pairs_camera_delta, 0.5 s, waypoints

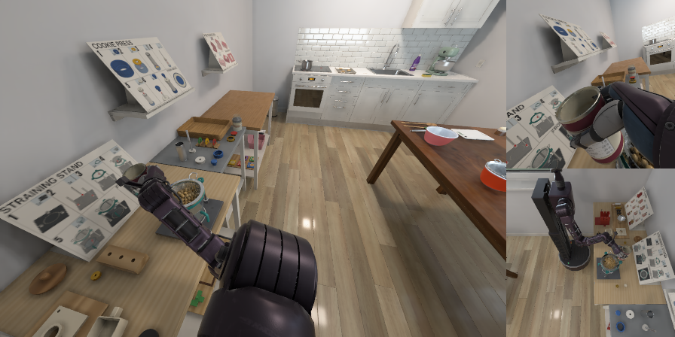R -388 34 585, -84 22 50, 20 -74 64, 69, tips 14 -1 105, 17 82 106, 3 79 105, -11 79 102, -23 77 91. Base. Head -77 40. Camera 1473, 0 -76 -65

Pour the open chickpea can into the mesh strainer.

position x=-93 y=+92 z=+31 rotation rx=-3.7 ry=+1.1 rz=+9.6 grip=-15 thumb thumb_x=+1 thumb_y=+27 thumb_z=+0 index index_x=+0 index_y=-13 index_z=+2 middle middle_x=+0 middle_y=-9 middle_z=-1 ring ring_x=+0 ring_y=-4 ring_z=+0 little little_x=+0 little_y=+0 little_z=+0 | base forward=+0 left=+0 turn_left=+0.0
